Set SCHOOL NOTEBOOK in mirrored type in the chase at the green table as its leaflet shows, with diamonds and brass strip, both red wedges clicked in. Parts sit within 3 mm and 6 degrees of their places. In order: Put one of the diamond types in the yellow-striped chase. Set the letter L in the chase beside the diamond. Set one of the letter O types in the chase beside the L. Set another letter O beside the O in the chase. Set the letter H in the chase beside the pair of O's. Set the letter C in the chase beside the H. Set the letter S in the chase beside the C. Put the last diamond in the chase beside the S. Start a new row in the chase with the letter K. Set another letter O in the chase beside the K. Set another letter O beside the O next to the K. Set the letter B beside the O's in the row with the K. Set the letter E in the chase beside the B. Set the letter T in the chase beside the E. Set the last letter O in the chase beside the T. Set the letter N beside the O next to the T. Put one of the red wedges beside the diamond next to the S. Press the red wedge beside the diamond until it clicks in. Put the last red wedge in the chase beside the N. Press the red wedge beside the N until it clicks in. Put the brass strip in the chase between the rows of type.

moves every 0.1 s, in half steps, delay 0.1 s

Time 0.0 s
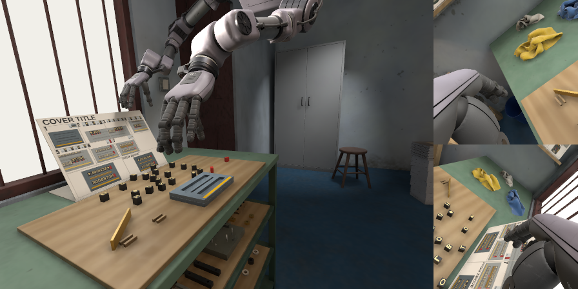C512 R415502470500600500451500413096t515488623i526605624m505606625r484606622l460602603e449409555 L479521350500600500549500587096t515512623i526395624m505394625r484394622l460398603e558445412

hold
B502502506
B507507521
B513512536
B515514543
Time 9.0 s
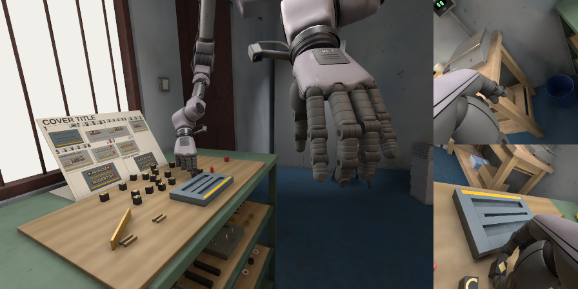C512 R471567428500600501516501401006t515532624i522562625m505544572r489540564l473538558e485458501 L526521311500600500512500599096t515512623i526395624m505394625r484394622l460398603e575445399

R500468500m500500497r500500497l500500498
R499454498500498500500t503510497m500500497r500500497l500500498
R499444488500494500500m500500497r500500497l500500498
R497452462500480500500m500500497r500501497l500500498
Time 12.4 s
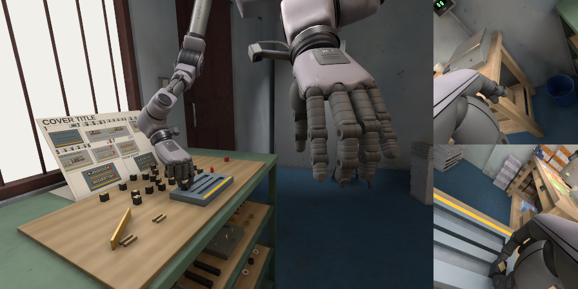C512 R468563392503600499574497433006t516532624i522562625m505545563r488543556l472540551e473465464 L526521311500600500512500599096t515512623i526395624m505394625r484394622l460398603e575445399

hold
hold
hold
R500502500t501506499i500493498
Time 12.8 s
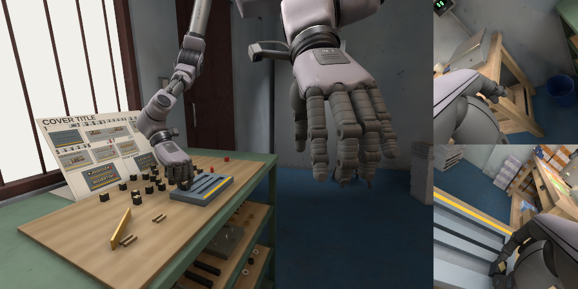C512 R468563392503600499574497433006t516533624i522562625m505545563r488543556l472540551e473465463 L526521311500600500512500599096t515512623i526395624m505394625r484394622l460398603e575445399

Rt500501500i500499500
Rt500499500i500501500
hold
Rt500499500i500500499
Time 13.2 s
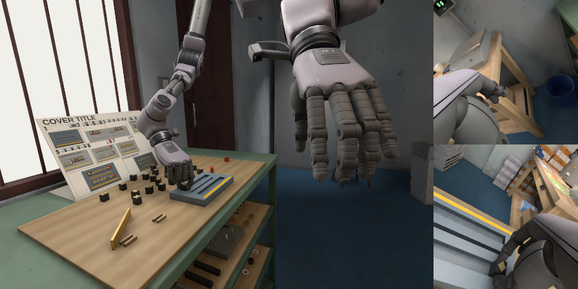C512 R468563392503600499574497433007t515532624i522563625m505545563r488543556l472540551e473465463 L526521311500600500512500599096t515512623i526395624m505394625r484394622l460398603e575445399

R500498500t500498500i500501500
R500488500t500495500i500503500
R498476501i500503500
R498464504t500496500m500499503r500499503l500499502
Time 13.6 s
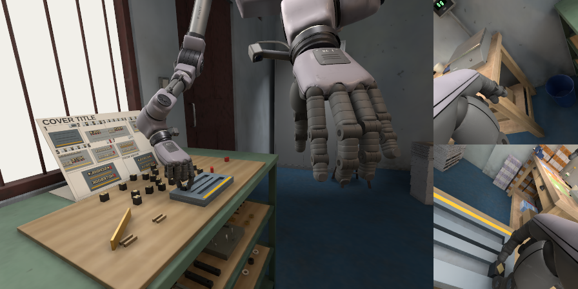C512 R468562392503600499574497433010t515529624i522565625m505545563r488543556l472540551e472465464 L526521311500600500512500599096t515512623i526395624m505394625r484394622l460398603e575445399

R494458509m500499507r500498506l500499504
R480462530t500498501i500501501m500498507r500497507l500499504
R463474553500498500500m500500506r500498506l500499505
R445488577m500500504r500499504l500499504
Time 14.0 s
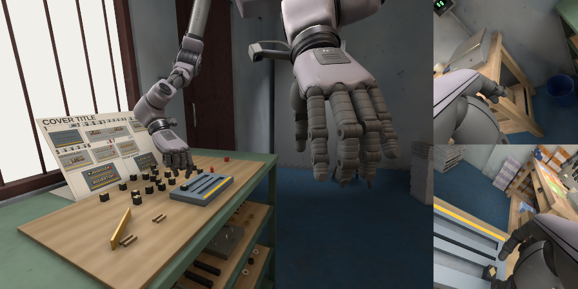C512 R466554395502600499574498433015t515526624i522567625m505543569r489541561l473539554e469463473 L527521311500600500512500599096t515512623i526395624m505394625r484394622l460398603e575445399

R433498591501498502500m500501503l500499504
R431500598501496502500m500500502
R431500598500496500500i500501500r500500501
R428504600501496502500m500500501
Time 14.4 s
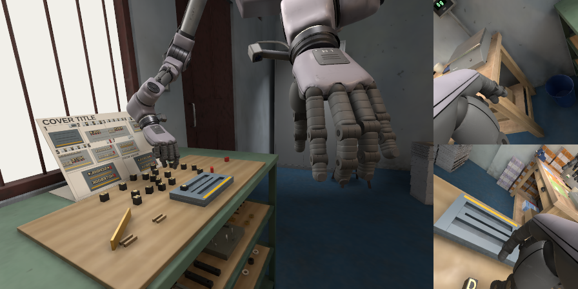C512 R452552413501600499576499435016t515525625i522568626m505544573r489540565l473538559e456454485 L526521312500600500512500599096t515512623i526395624m505394625r484394622l460398603e575445399

R429510599
R440522586500498500500
R448532574500496500500
R465532549
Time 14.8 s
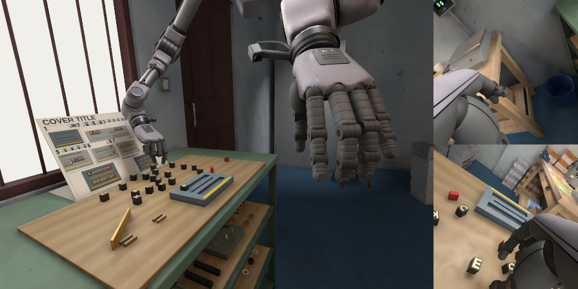C512 R437555434500600500577499436016t515525625i522569626m505544574r489540566l473538560e446445490 L526521312500600500512500599096t515512623i526395624m505394625r484394622l460398603e575445399

R482526526
R494516509501500502500
hold
hold
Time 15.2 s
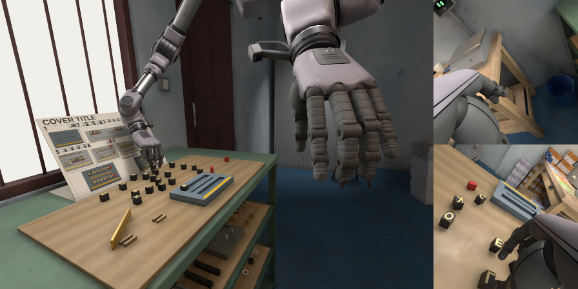C512 R432560442500600499578499437016t515525625i522569626m505544574r489540566l473538560e446447486 L526521311500600500512500599096t515512623i526395624m505394625r484394622l460398603e575445399

hold
R496504505
R493510510502502499500
R495512506
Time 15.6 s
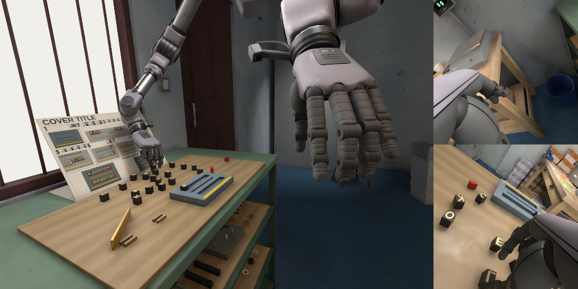C512 R432561442500600500578500437016t515525625i522569626m505544574r489540566l473538560e446447486 L526521311500600500512500599096t515512623i526395624m505394625r484394622l460398603e575445399

R497514500
R498518501
R500520500t500503500i500497500
R502516499t500506500i499494500
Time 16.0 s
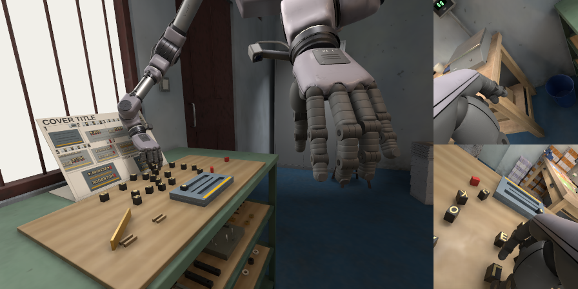C512 R431564443500600500577500437016t515525625i522569626m505544574r489540566l473538560e448450482 L526521311500600500512500599096t515512623i526395624m505394625r484394622l460398603e575445399

R500510500t500506500i500494500
Rt500506500i500493500
Rt500505500i499493500
Rt500502499i500497499
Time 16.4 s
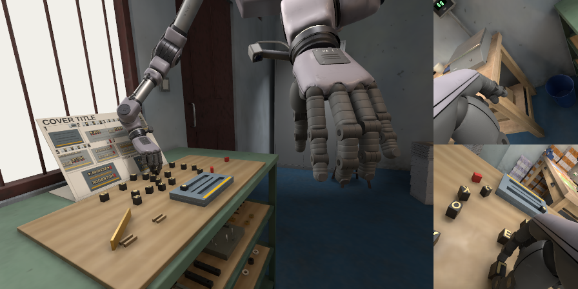C512 R431566443500600500577500437008t515531625i522563626m505544574r489540566l473538560e449451478 L526521311500600500512500599096t515512623i526395624m505394625r484394622l460398603e575445399

Rt501507498i500493497m500500499r500500499l500500499
Rt501512496i499489495m500500497r500500497l500500497
R502498499t502514495i499487495
R500486500m500500497r500500497
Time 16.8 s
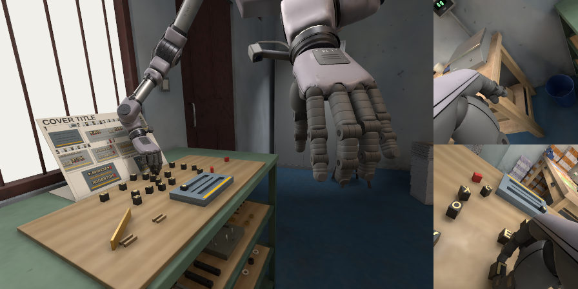C512 R431566443500600500577500437006t514531625i522561626m505544573r489540565l473538558e449451478 L526521311500600500512500599096t515512623i526395624m505394625r484394622l460398603e575445399

R498470501t503513496m500500497r500500497l500500498
R499452498i499487496m500500497l500500498
R507444490m500500497r500500497l500500498
R525450471m500500497l500500498
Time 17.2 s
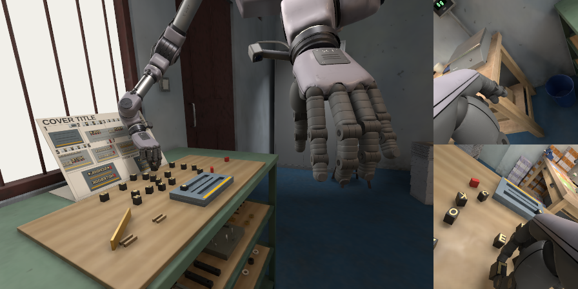C512 R431560443500600501577500437005t514532624i522561625m505544569r489540561l473538555e446447486 L526521311500600500512500599096t515512623i526395624m505394625r484394622l460398603e575445399

R544466452i499487495m500500497r500501497l500501498
R561484428
R572496416m500500497r500501498l500501498
R576500408
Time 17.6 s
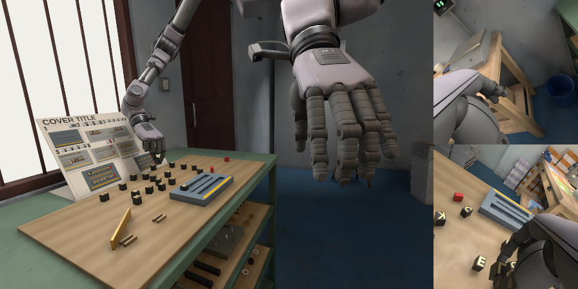C512 R440552433500600501577500437005t514532624i522561626m505544566r488541558l473539553e446444492 L526521312500600500512500599096t515512623i526395624m505394625r484394622l460398603e575445399

R577500406
R579500405m500501499r500501499l500501499
R578504408
R568512418
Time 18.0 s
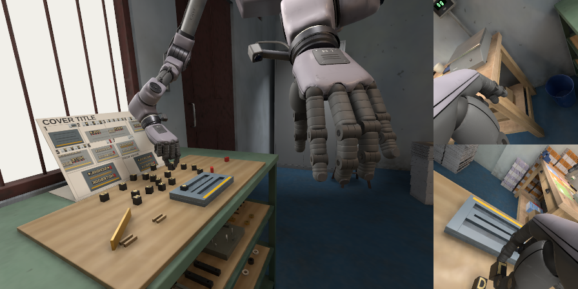C512 R457553412501600501577500437005t514532624i522561625m505544563r488542557l472539551e460456485 L526521311500600500512500599096t515512623i526395624m505394625r484394622l460398603e575445399

R557520429500498500500
R539520453
R521514474
R507508492
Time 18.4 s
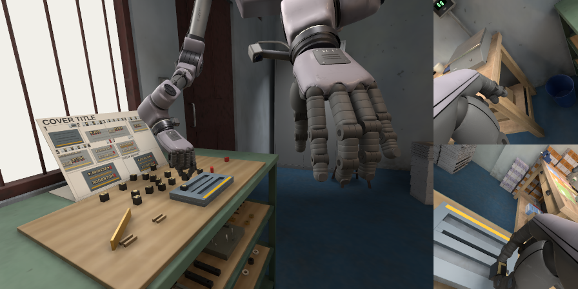C512 R470556397501600501578500437006t514532624i522561625m505545563r488542556l472540551e472464473 L527521311500600500512500599096t515512623i526395624m505394625r484394622l460398603e575445399

hold
hold
hold
Rt504513496r500501500
R500502500500502500500
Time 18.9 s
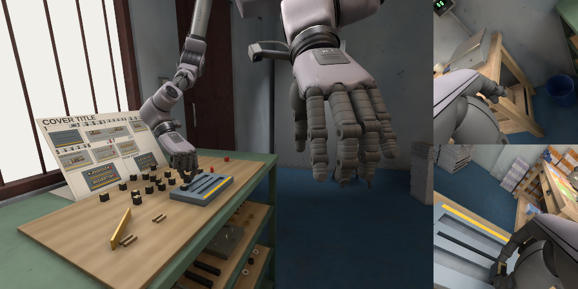C512 R471557396500600501578500437006t514532624i522561625m505545563r488542556l472540551e474465471 L526521311500600500512500599096t515512623i526395624m505394625r484394622l460398603e575445399

R500506500500508500500
R501508502500514500500
R500510503500512500500
R500510500
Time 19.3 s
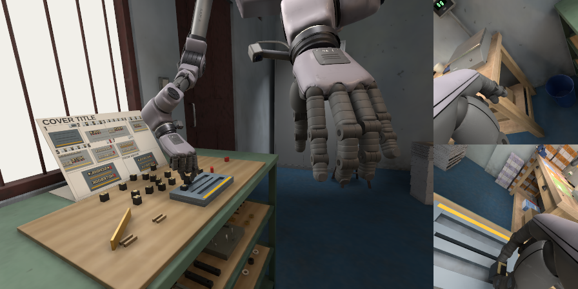C512 R471558396501600501573500432006t515532624i522561626m505545563r488543556l472540551e474465472 L526521311500600500512500599096t515512623i526395624m505394625r484394622l460398603e575445399

R500510497
R500510497
R500512500
R499510498
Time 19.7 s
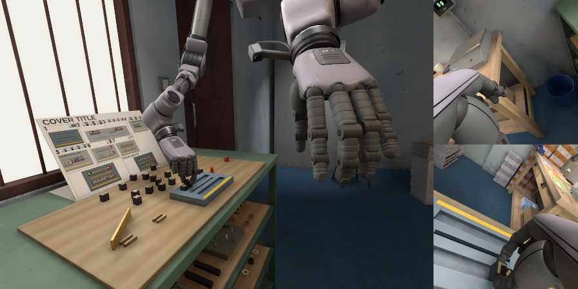C512 R470561396501600501573500431006t515532624i522561626m505545563r488543556l472540551e475465471 L526521311500600500512500599096t515512623i526395624m505394625r484394622l460398603e575445399

R498508497
R498508497
R499506498
hold
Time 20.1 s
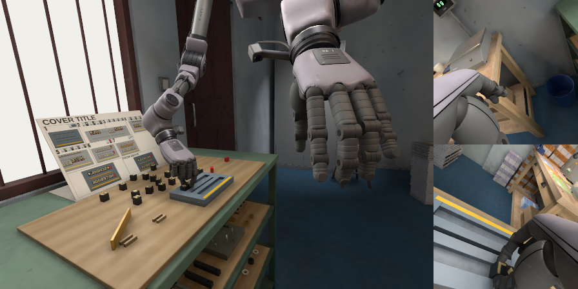C512 R470563395501600501573500431006t515532624i522561626m505545563r488543556l472540551e475465469 L526521311500600500512500599096t515512623i526395624m505394625r484394622l460398603e575445399

hold
R500500500t503511497i499488496
R500502500t501505499i499495499
Rt500499500i500501500
hold
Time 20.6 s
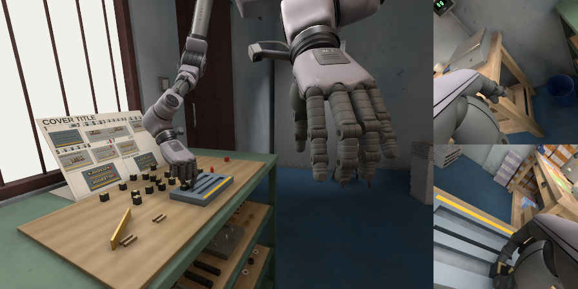C512 R470563395501600501573500431006t515531624i522561626m505545563r488543556l472540551e475465468 L526521311500600500512500599096t515512623i526395624m505394625r484394622l460398603e575445399

Ri500501500
R498496501t500499500i500501500
R500478500t500498500i500503500
R500458500t501494500i501507500m500499502r500499502l500499502
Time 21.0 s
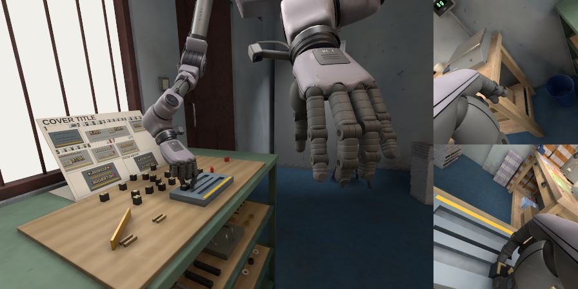C512 R470563395501600501573500431009t514530624i522563626m505545563r488543556l472540551e475465468 L526521311500600500512500599096t515512623i526395624m505394625r484394622l460398603e575445399

R501450502t501495500i501506500m500499506r500499505l500499504
R501454502i500503500m500498507r500499505l501498505
R500472500t500499500m500499507r500499505l500499505
Rm500500505r500499505l500499504
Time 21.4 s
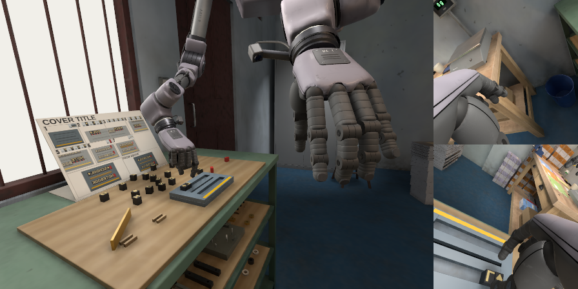C512 R470553396500600501573500431016t515525624i522569626m505543568r488542560l473539555e473464475 L526521311500600500512500599096t515512623i526395624m505394625r484394622l460398603e575445399

Rm500501504r500499504l500500503
Rr500499503
Rl500500501
L500504500
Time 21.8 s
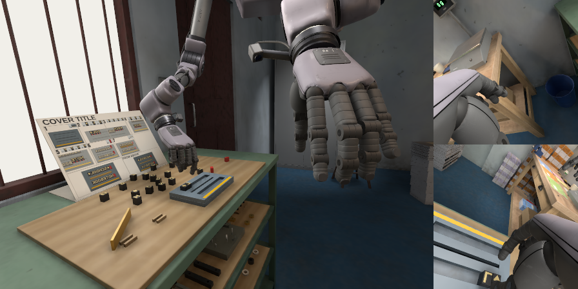C512 R470552396500600501573500431017t515524624i522568626m505543574r489541565l473538559e473464476 L526521311500600500512500599096t515512623i526395624m505394625r484394622l460398603e575445399

R500498500e498508507 L500510500e500510500
Re495514514 L500516500e500520503
Re494520515 L500522500e500526503
Re492520516 L500526500e500528500
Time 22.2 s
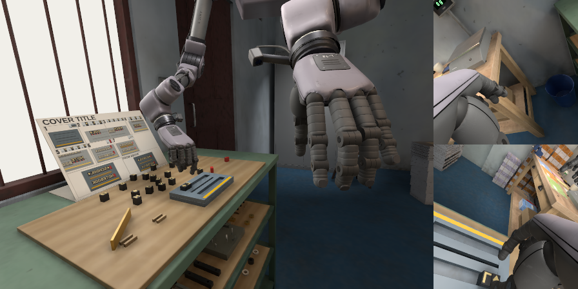C512 R470552395500600500573500431017t515524624i522568626m505544574r489540566l473538559e472465477 L527523311500600500512500599096t515512623i526395624m505394625r484394622l460398603e575447399

Re490524517 L500530500e500532500
Re489528518 L500534500e500536500
Re487530520 L500538500e500540500
Re486530518 L500540500e500540500
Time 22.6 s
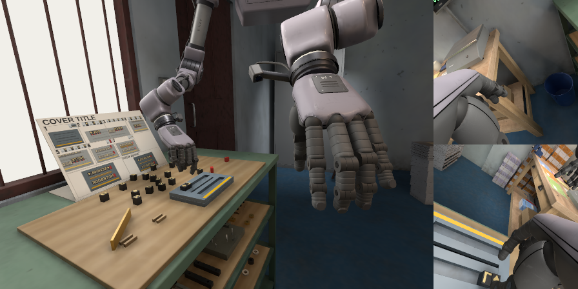C512 R470552396500600501573500431017t515524624i522568626m505544574r489540566l473538559e470471481 L526530311500600500512500599096t515512623i526395624m505394625r484394622l460398603e575454399

Re485530516 L500540500e500540500
Re482530516 L500542500e500542500
Re484528515 L500538500e498540501
Re482526513 L500536500e498538501
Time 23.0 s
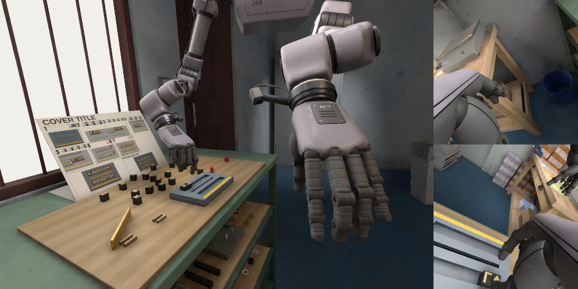C512 R470552396500600500573500431017t515524624i522568626m505544574r489540566l473538559e467478484 L527539311500600500512500599096t515512623i526395624m505394625r484394622l460398603e575463399

Re483524510 L500532500e500534500
Re486520508 L500528500e500530500
R500502500e488516507 L500524500e500524500
Re492512506 L500518500e500516500
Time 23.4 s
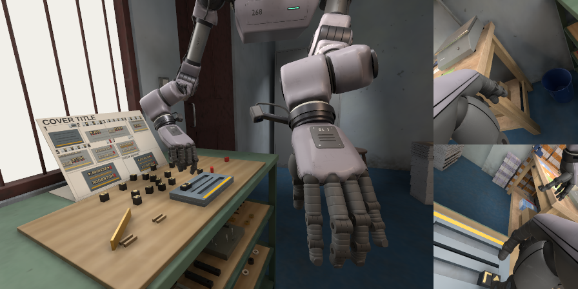C512 R470552396500600501573500431017t515524624i522568626m505544574r489540566l473538559e463483487 L527547311500600500512500599096t515512623i526395624m505394625r484394622l460398603e575471399

L500512500e500510500
hold
hold
hold
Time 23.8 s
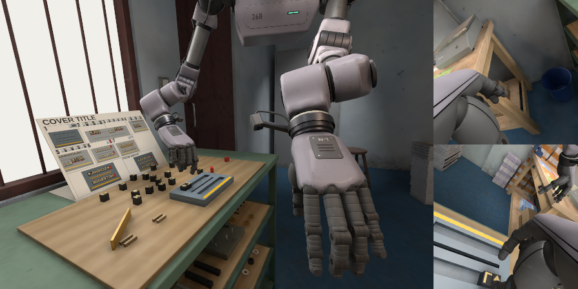C512 R470552396500600501573500431017t515524624i522568626m505544574r489540566l473538559e462485487 L526549311500600500512500599096t515512623i526395624m505394625r484394622l460398603e575473399

hold
R488502501500496500500
R471502505500488500500
R433504508500474500500
R400510513498460501500
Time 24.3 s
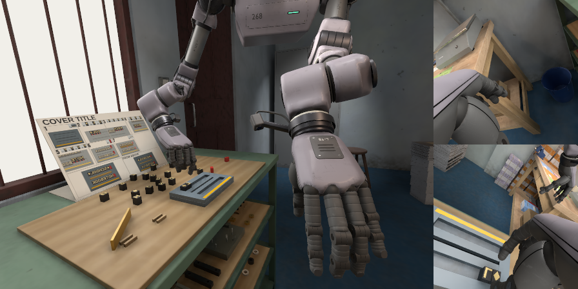C512 R467552396500600501575500434017t515524624i522568626m505544574r489540566l473538559e459483487 L527549311500600500512500599096t515512623i526395624m505394625r484394622l460398603e575473399

R381520515498454501500
R388532515500456500500
R423532511500468500500
R462526506500482500500
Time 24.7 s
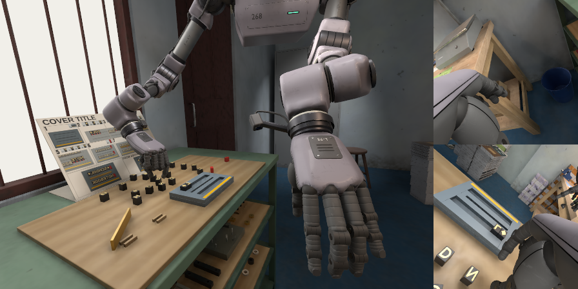C512 R444557399500600500592500461017t515524624i522568626m505544574r489540566l473538559e443476475 L526549311500600500512500599096t515512623i526395624m505394625r484394622l460398603e575473399

R487516502
R497506500
hold
hold
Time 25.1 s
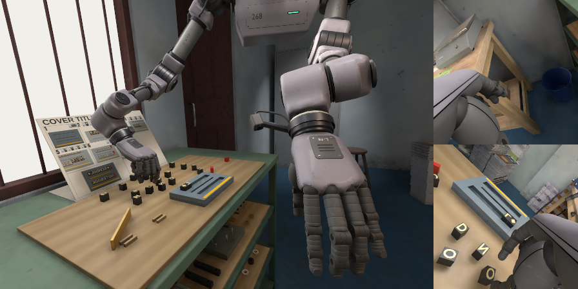C512 R439560400500600499595500469017t515524624i522568626m505544574r489540566l473538559e444477470 L526549311500600500512500599096t515512623i526395624m505394625r484394622l460398603e575473399

L500500500
hold
R500506503
R499516506502502499500
R499522506
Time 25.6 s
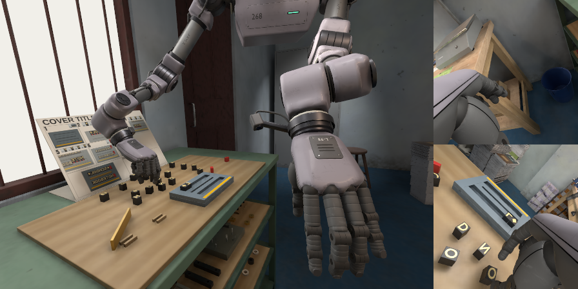C512 R439561400500600500595500469017t515524624i522568626m505544574r489540566l473538559e444477470 L526549311500600500512500599096t515512623i526395624m505394625r484394622l460398603e575473399

R500522503
R500518500t500503500i500496500
R500512500t500505500i500495500
R500506500i500495500
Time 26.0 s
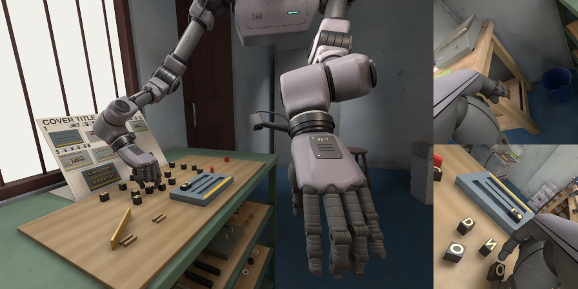C512 R439566401501600500595500468014t515526624i522566626m505544574r489540566l473538559e446479468 L526549311500600500512500599096t515512623i526395624m505394625r484394622l460398603e575473399

Rt500504500i500494500
Rt500504500i500495500
Ri500494500
Rt500502499i500496498
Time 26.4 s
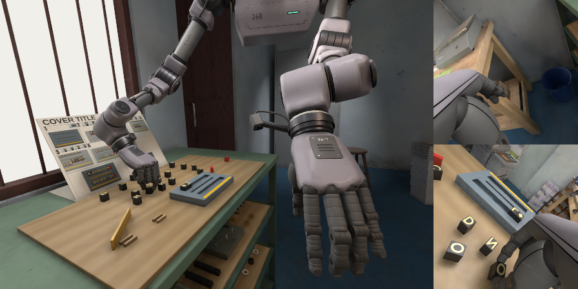C512 R439566401500600500595500468008t515530625i522561626m505544574r489540566l473538559e447480468 L526549311500600500512500599096t515512623i526395624m505394625r484394622l460398603e575473399

Rt500507498i499492497m500500498r500500498l500500498
Rt501512496i499488495m500500497r500500497
Rt502513497m500500497l500500497
R500492500t503513497i499488496m500500497r500500497
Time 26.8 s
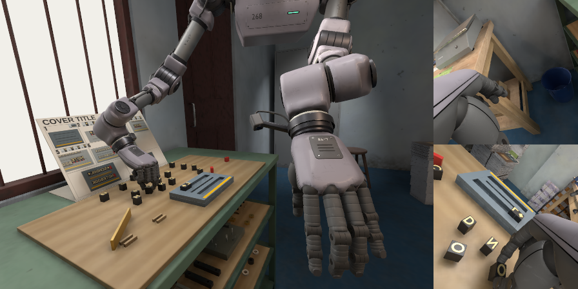C512 R439566401500600500595500468006t514530624i522560625m505544572r489540564l473538558e447480468 L526549311500600500512500599096t515512623i526395624m505394625r484394622l460398603e575473399

R500478500m500500497r500500497l500500498
R500462500m500500497l500500498
R504446499500502500500i499487495m500500497r500500497l500500498
R522446499500508500500
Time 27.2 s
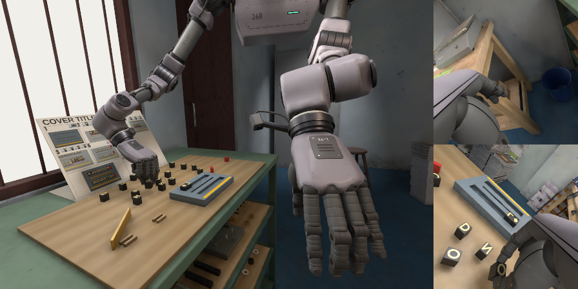C512 R439560401500600500595500468006t514531624i522560626m505544568r489540561l473538555e444478471 L526549311500600500512500599096t515512623i526395624m505394625r484394622l460398603e575473399

R549460498500514500500m500500497r500501497l500501498
R579478498502522499500
R603492497500530497500m500500497r500501498l500501498
R610506497499532498500
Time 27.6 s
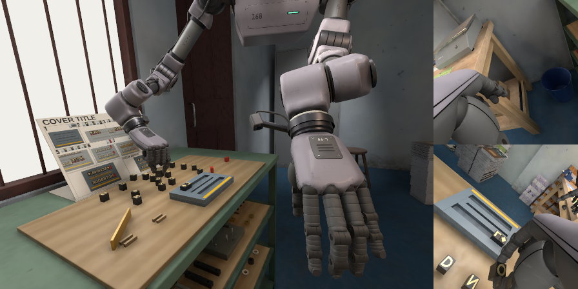C512 R452552400500600501589501455006t514531624i522560625m505544565r488541557l473539553e442474480 L526549311500600500512500599096t515512623i526395624m505394625r484394622l460398603e575473399

R600518497498530501500
R578520496500524500500m500501499r500501499l500501499
R544518499500514500500
R519512498
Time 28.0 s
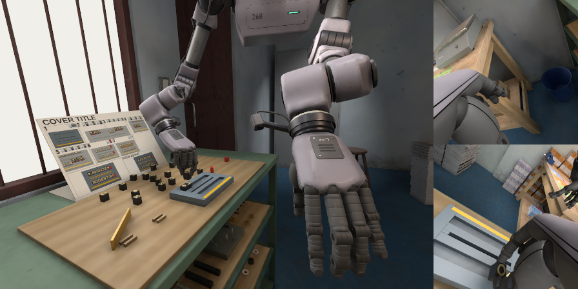C512 R471556400500600501579500438006t514531624i522560625m505544563r488542556l472539551e461484488 L527549311500600500512500599096t515512623i526395624m505394625r484394622l460398603e575473399

hold
R502500499
hold
hold
R499502498499504498500
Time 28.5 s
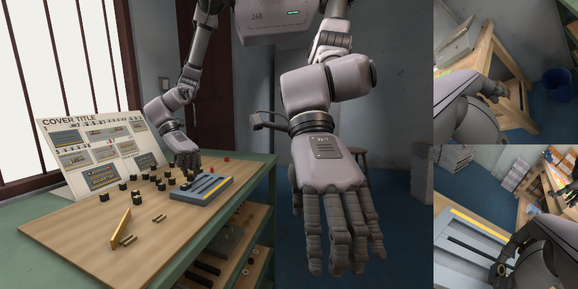C512 R473557400500600501578501437006t514531624i522560625m505545563r488542556l472540551e465486488 L526549311500600500512500599096t515512623i526395624m505394625r484394622l460398603e575473399

R499506498500510500500
R500510500500510500500
R502512499500506500500
R500512500
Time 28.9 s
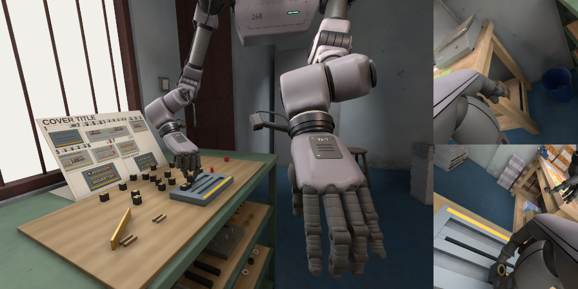C512 R473558399500600500574500433006t514531624i522560625m505545563r488542556l472540551e466486489 L526549311500600500512500599096t515512623i526395624m505394625r484394622l460398603e575473399

R500510500
R499510498t504513496r500501500
R499510498
R499510498
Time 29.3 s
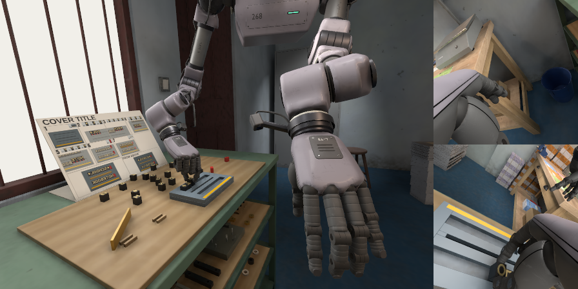C512 R473561399500600501574500433006t514531624i522560625m505545563r488543556l472540551e468487488 L526549311500600500512500599096t515512623i526395624m505394625r484394622l460398603e575473399

R498510497
R499508496
hold
R500500500
